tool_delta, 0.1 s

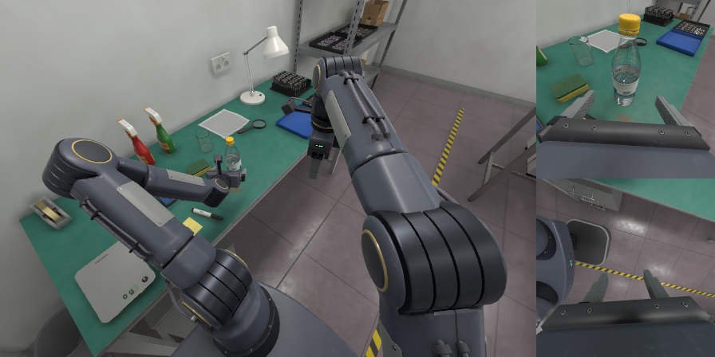R 125 392 389, 1 100 -1, 32 0 95, 64. L -153 623 582, 4 49 87, 100 3 -6, 110. Camera 743, 0 76 66, 100 0 0

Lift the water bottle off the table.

R517512509499501516500 L501499519503508496500
